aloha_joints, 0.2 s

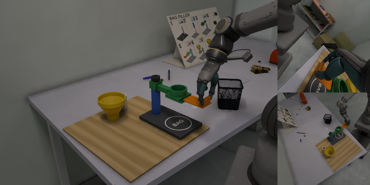R joints -49 -29 -87 120 7 72 -109, 293 -145 158, 2 0 -100, 32 95 0, 17, tips 13 18 104, 13 59 105, 5 38 52. Torso joints 450. Base. Camera 84 578 532, 47 -77 -43, -86 -51 -5
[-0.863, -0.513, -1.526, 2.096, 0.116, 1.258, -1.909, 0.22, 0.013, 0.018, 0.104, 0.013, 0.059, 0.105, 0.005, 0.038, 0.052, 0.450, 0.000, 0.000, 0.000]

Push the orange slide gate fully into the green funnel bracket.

[-0.963, -0.519, -1.604, 2.059, 0.109, 1.253, -1.892, 0.03, 0.015, 0.034, 0.100, 0.015, 0.043, 0.101, 0.005, 0.037, 0.053, 0.450, 0.000, 0.000, 0.000]
